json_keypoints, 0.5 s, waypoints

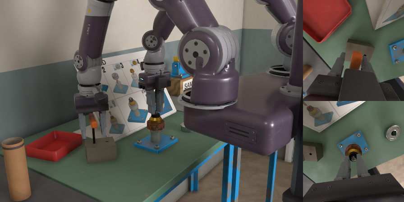R 380 60 127, -1 0 -100, -12 -99 0, 21. L 433 267 86, 0 0 -100, -41 -91 0, 49. Base. Camera -374 733 456, 72 -63 -29, -66 -75 -2
{"right": {"points": [381.0, 60.5, 246.9, 382.3, 80.4, 126.8, 377.3, 40.1, 127.0]}, "left": {"points": [433.4, 266.9, 205.9, 419.3, 235.7, 85.9, 447.6, 298.1, 85.9]}, "base": [0.0, 0.0, 0.000]}

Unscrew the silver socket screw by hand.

{"right": {"points": [382.3, 61.4, 246.4, 399.5, 67.6, 126.1, 361.2, 53.8, 126.8]}, "left": {"points": [433.9, 267.8, 257.3, 419.5, 235.5, 137.7, 447.9, 297.9, 137.0]}, "base": [0.1, 0.0, 0.000]}
